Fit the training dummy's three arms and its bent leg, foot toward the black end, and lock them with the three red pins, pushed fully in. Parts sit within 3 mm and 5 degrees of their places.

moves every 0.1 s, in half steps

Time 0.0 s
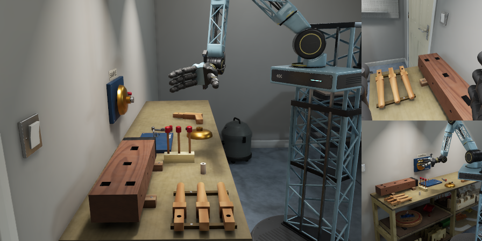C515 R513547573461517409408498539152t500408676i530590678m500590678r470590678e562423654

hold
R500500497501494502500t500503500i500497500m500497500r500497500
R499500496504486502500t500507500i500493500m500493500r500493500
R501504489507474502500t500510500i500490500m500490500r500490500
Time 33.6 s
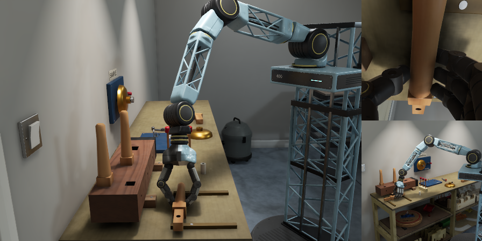C515 R497629493499593463600500498030t500473675i530522678m500526678r470525678e539478583

R500492500i500486495
R500476500
R497468500503496503500r500482494e515470490
R495468497509490508500e527468470
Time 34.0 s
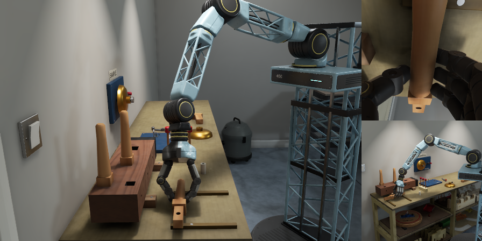C515 R496625493499593463600501499029t500473675i530521677m500526678r470525678e541475583

R489466491517484514500e540468448
R481458487524478522500e556464430
R473446483527472527500e570460418
R470436483532470528500
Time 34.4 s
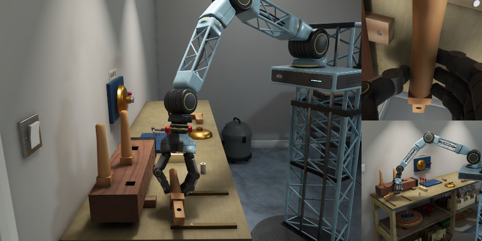C515 R493617491490597477598514516029t500473675i530521677m500526678r470525678e551468570

R466430481534470531500
R469430482535468533500
R470426483533468533500
R472424485533468533500
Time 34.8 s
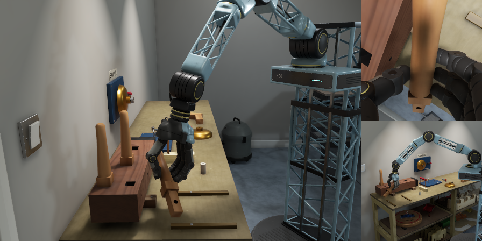C515 R485602488471596496586527543029t500473675i530521677m500526678r470525678e566462555

R470422486533468533500
R472422485533470533500
R473424486534470531500
R473424489534468531500
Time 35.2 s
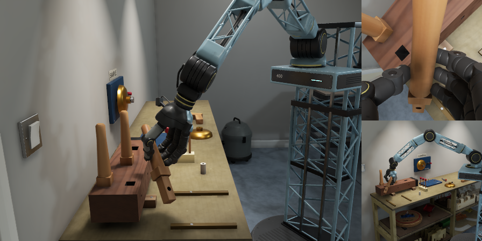C515 R479585485450586509566531568029t500473675i530521677m500526678r470525678e579458546

R471426488533468533500
R471428488533468533500
R470436486533468533500e564510454
R466446487534468534500e561520454
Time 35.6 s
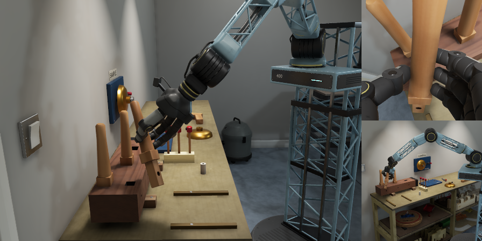C515 R472570482430570513540524588029t500473675i530521677m500526678r470525678e591457538

R466462484534468534500
R464478486534466534500
R468494487533468533500
R477502491527472529500
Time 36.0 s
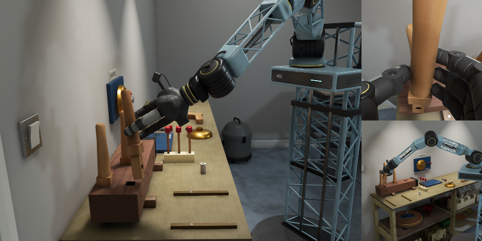C515 R465564479415551509517510598029t500473675i530521677m500526678r470525678e601465529

R486510493521478522500
R494514500514488514500
R497510503508494509500
hold
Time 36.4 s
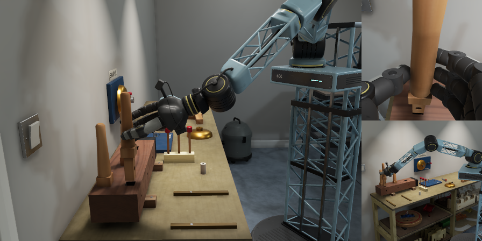C515 R462566478408538504503497600029t500473675i530521677m500526678r470525678e608474523

R500500503
hold
hold
hold
